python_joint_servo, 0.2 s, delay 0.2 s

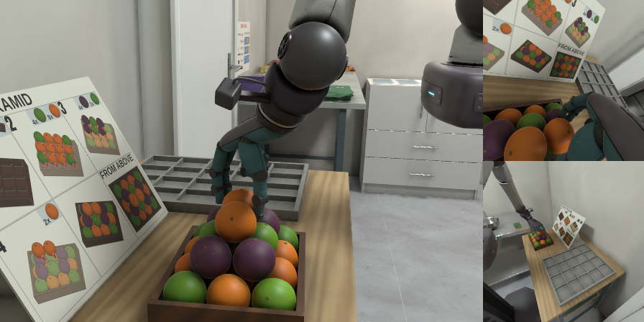R joints -35 51 21 102 109 -58 -35, 430 272 962, 0 0 -100, 75 -66 0, 59, tips 15 10 125, 24 84 126, 6 84 125, -10 40 66, -21 39 60. Torso joints 830. Base. Camera 306 929 1205, 18 -95 -27, -98 -19 1
arm.servo_j([-0.603, 0.890, 0.359, 1.785, 1.911, -1.007, -0.606])
arm.gripper.move(0.059)
arm.move_thumb(0.015, 0.010, 0.125)
arm.move_index(0.024, 0.084, 0.126)
arm.move_middle(0.006, 0.084, 0.125)
arm.move_ring(-0.010, 0.040, 0.066)
arm.move_little(-0.021, 0.039, 0.060)
torso.move(0.830)
base.move(0.000, 0.000, 0.000)

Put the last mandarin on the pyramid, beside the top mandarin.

arm.servo_j([-0.564, 0.730, 0.417, 1.866, 1.990, -1.056, -0.681])
arm.gripper.move(0.087)
arm.move_thumb(0.015, -0.005, 0.125)
arm.move_index(0.024, 0.098, 0.126)
arm.move_middle(0.006, 0.098, 0.125)
arm.move_little(-0.021, 0.040, 0.059)
